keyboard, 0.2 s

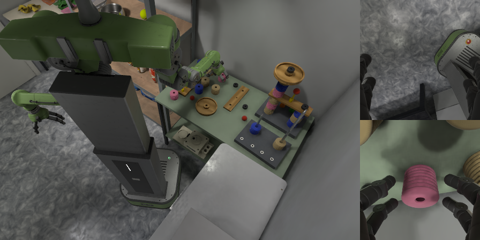R 257 1147 1111, 35 91 25, -59 0 81, 65, tips 18 -40 147, 18 41 147, -18 41 147, -18 -41 147. L -792 1052 658, 0 100 0, 91 0 40, 126, tips 18 74 147, 18 -74 147, -18 -74 147, -18 74 147. Base. Camera 1942, -3 84 54, 100 3 0

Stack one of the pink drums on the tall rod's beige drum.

R> f13
